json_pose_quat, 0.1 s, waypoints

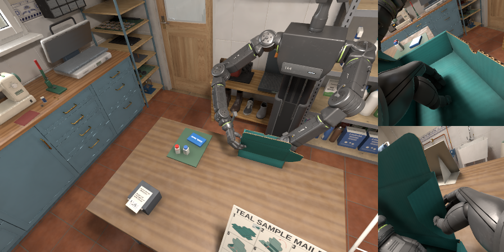R 547 -122 992, -12 87 -47, 99 10 -8, 7, tips 14 32 101, 21 52 105, 4 50 104, -10 50 102, -23 50 92. L 439 -39 868, -25 -6 -97, -18 98 -2, 23, tips 13 -22 105, 18 -57 105, 3 -58 106, -10 -58 103, -23 -59 91. Base. Camera 1219 44 1832, -55 -43 -71, -53 84 -9
{"right": {"position": [0.547, -0.122, 0.992], "rotation": [0.403, -0.589, -0.623, -0.321], "gripper": 0.007, "thumb": [0.014, 0.032, 0.101], "index": [0.021, 0.052, 0.105], "middle": [0.004, 0.050, 0.104], "ring": [-0.010, 0.050, 0.102], "little": [-0.023, 0.050, 0.092]}, "left": {"position": [0.439, -0.039, 0.868], "rotation": [0.127, 0.087, -0.988, 0.019], "gripper": 0.023, "thumb": [0.013, -0.022, 0.105], "index": [0.018, -0.057, 0.105], "middle": [0.003, -0.058, 0.106], "ring": [-0.010, -0.058, 0.103], "little": [-0.023, -0.059, 0.091]}, "base": [0.000, 0.000, 0.000]}

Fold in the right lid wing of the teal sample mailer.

{"right": {"position": [0.546, -0.122, 0.992], "rotation": [0.397, -0.578, -0.632, -0.331], "gripper": 0.019, "thumb": [0.014, 0.022, 0.103], "index": [0.020, 0.060, 0.105], "middle": [0.004, 0.058, 0.105], "ring": [-0.010, 0.059, 0.102], "little": [-0.024, 0.059, 0.092]}, "left": {"position": [0.434, -0.040, 0.860], "rotation": [0.137, 0.086, -0.987, 0.013], "gripper": 0.025, "index": [0.018, -0.056, 0.105], "middle": [0.003, -0.062, 0.108], "ring": [-0.012, -0.071, 0.106]}, "base": [0.000, 0.001, 0.000]}
